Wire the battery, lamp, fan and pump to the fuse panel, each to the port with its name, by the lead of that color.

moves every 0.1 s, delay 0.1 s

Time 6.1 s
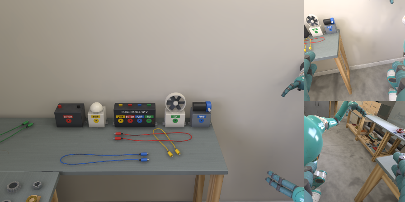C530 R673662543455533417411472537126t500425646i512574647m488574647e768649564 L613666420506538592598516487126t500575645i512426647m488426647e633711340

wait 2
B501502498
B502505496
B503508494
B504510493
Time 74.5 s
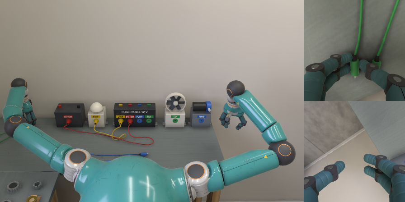C530 R594689528516596525414501551032t500475645i512524647m488524646e619669458 L334719571500600501414500551011t500516645i512489647m488486647e357673501

Lt500482493i500510495m500513495
Lt500481492i500512495m500514495
L500500500i500512495
L500494499
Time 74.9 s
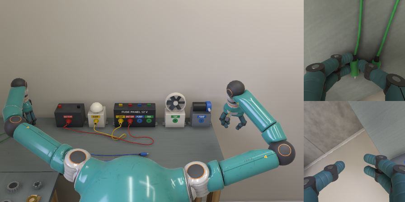C530 R594689528516596525414501551032t500475645i512524647m488524646e619669458 L334719571500600501414500551007t500513645i512490646m488488646e357673501

L500486498m500514494
L501475491502500503500i500513495
L501467484505500505500
L500466478507500507500
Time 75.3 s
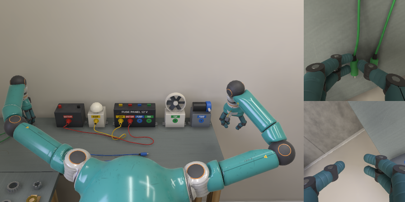C530 R594689528516596525414501551032t500475645i512524647m488524646e619669458 L334713569498600501414498551007t500513645i512490646m488488647e357672499

L500473477507500507500
L500483483505500506500
L500491489503500503500
L501496495502500501500
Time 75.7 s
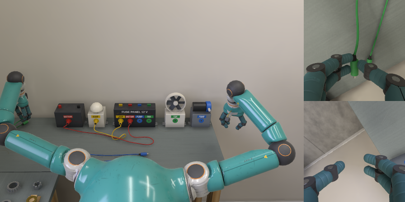C530 R594689528516596525414501551032t500475645i512524647m488524646e619669458 L334702560489599511415484551007t500513645i512490646m488488646e352673487

hold
hold
hold
hold
L500501500
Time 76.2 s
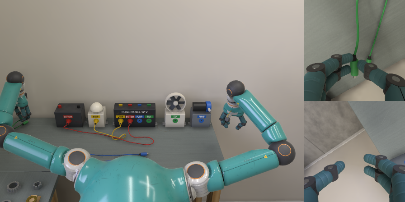C530 R594689528516596525414501551032t500475645i512524647m488524646e619669458 L334701559488598513415483550007t500513645i512490646m488488646e351673485

hold
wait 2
B500499500
B500497501
B499494503
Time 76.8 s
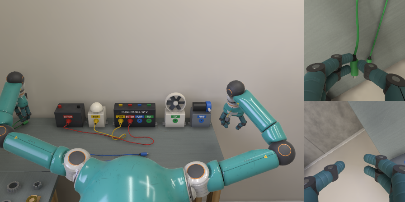C530 R594689528516596525414501551032t500475645i512524647m488524646e619669458 L334701559488598513415483550007t500513645i512490646m488488646e351673485

B499490505
B499486507
B498484508
B498481509
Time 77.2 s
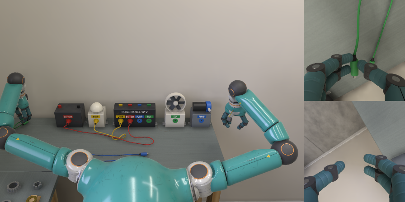C530 R597689529516596525414501550032t500475645i512524647m488524646e622669458 L336701556488598513415483549007t500513645i512490646m488488646e354673482

B498478510
B498475512
B498472513
B497470514
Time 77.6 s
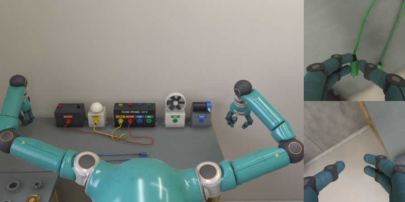C530 R603689530515596526412501548032t500475645i512524647m488524646e630669461 L342701549487598512413483546007t500513645i512490646m488488646e362673476

B497468515
B497467516
B497465517
B497464517
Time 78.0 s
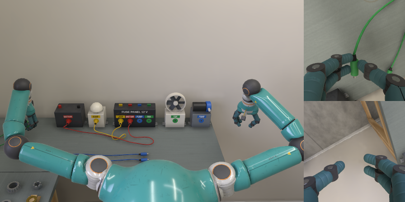C530 R612689532514596526410501544032t500475645i512524647m488524646e642669464 L350701540487598512411483542007t500513645i512490646m488488646e373673467

B497462518
B497462518
B497461519
B497460519
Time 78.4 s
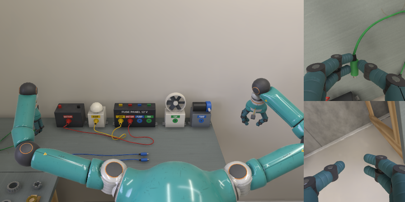C530 R622689536512596527408501539032t500475645i512524647m488524646e656669469 L360701529486598511409483538007t500513645i512490646m488488646e387673458

B497461519
B497462518
B497462518
B497463517
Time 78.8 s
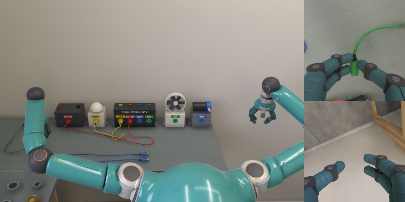C530 R632689540511596528406501533032t500475645i512524647m488524646e670669476 L371701518485598510407483532007t500513645i512490646m488488646e402673449

B497464517
B497466517
B497468516
B497470514
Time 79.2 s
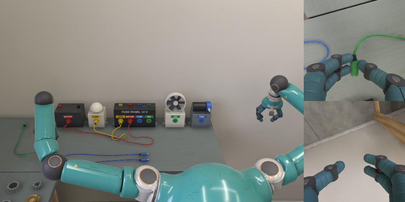C530 R641689544509596528404501528032t500475645i512524647m488524646e683669482 L382701509485598510405483527007t500513645i512490646m488488646e417673441

B497472513
B498474512
B498477511
B498480510
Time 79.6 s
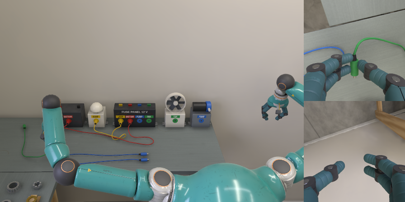C530 R649689548508596529403501524032t500475645i512524647m488524646e694669488 L392701501484598509404483523007t500513645i512490646m488488646e431673434

B498483508
B499486507
B499489505
B499492504
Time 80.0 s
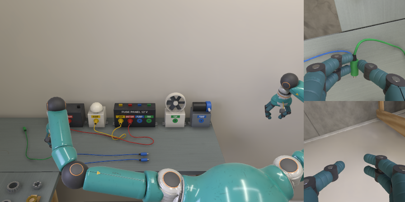C530 R653689550507596529402501522032t500475645i512524647m488524646e698669491 L397701497484598509404483521007t500513645i512490646m488488646e436673432

B499495502
hold
hold
hold
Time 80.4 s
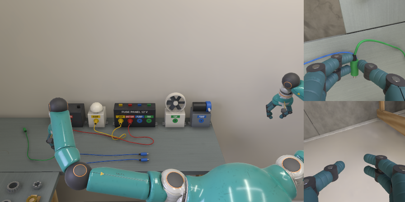C530 R655689551507596529402501521032t500475645i512524647m488524646e700669492 L398701496484598508404483520007t500513645i512490646m488488646e438673431

hold
hold
L505500502
L512500504501500501500
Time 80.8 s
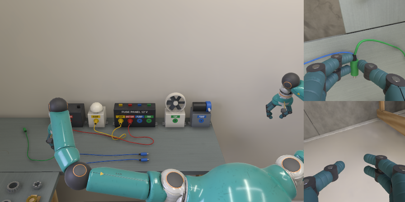C530 R654689551507596529402501521032t500475645i512524647m488524646e700669492 L398701496484598508404483520007t500513645i512490646m488488646e438673431

L524500507502500503500
L535500511503499504500
L545500515505499505500
L552501518506498504500
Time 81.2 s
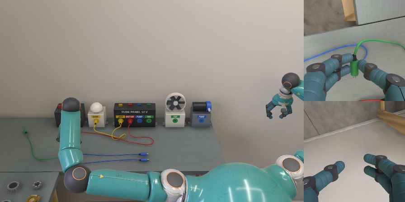C530 R654689551507596529402501521032t500475645i512524647m488524646e700669492 L411701500479597512404477519007t500513645i512490646m488488646e438674428

L555501518507498502500
L556501519507499501500
L557500520506499498500
L555501521505499496500
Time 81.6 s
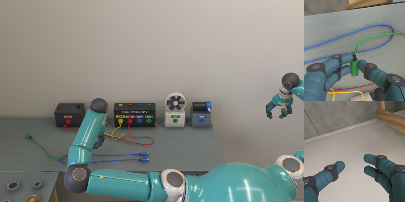C530 R654689551507596529402501521032t500475645i512524647m488524646e700669492 L435701508476595521405472514007t500513645i512490646m488488646e438673428

L555501521504499495500
L555501521503499495500
L555502522502499495500
L554502522502499494500e506490536
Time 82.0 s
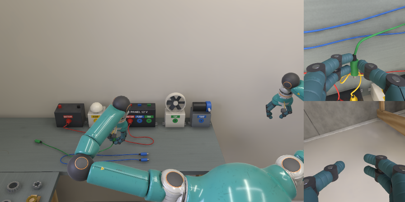C530 R654689551507596529402501521032t500475645i512524647m488524646e700669492 L463702519482595526403479511007t500513645i512490646m488488646e439670443

L555502523503499494500e508488536
L555501524503499494500e511488538
L555503524503499494500
L554503525502499494500
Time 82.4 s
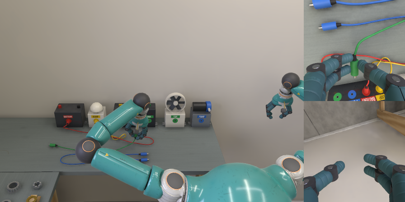C530 R654689551507596529402501521032t500475645i512524647m488524646e700669492 L487703529490595529401487509007t500513645i512490646m488488646e444665460

L554504526500499494500
L553504527496498494500
L553504529491498495500e536490552
L551505530488498496500
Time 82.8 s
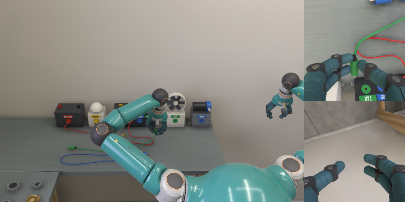C530 R654689551507596529402501521032t500475645i512524647m488524646e700669492 L508704539497597524400495507007t500513645i512490646m488488646e452663476

L546506531486499497500
L540508530486499498500
L529508527489499499500
L520507524493500500500
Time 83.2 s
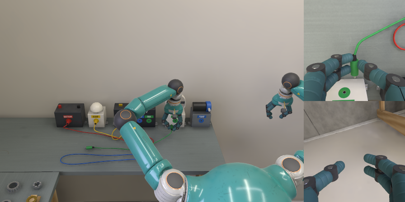C530 R654689551507596529402501521032t500475645i512524647m488524646e700669492 L527707552500600503400500505007t500513645i512490646m488488646e472661497

L510505518497500500500
L504504511
L501502505
hold
